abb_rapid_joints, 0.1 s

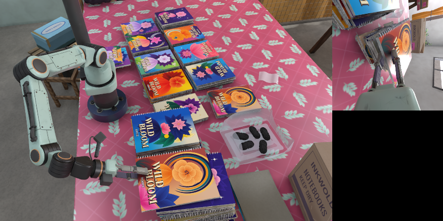R joints 124 58 39 78 -43 53 27, 104 -459 223, 84 0 -54, 54 0 84, 18. Camera 127 -778 847, 11 64 -76, 98 -19 -2
MoveAbsJ [123.8,57.7,39.1,77.6,-43.2,52.6,27.2], vmax, fine, tool0;
g_MoveTo 17.6;

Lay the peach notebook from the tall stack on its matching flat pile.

MoveAbsJ [123.7,56.8,39.5,77.4,-42.9,53.2,28.0], vmax, fine, tool0;
g_MoveTo 0.0;
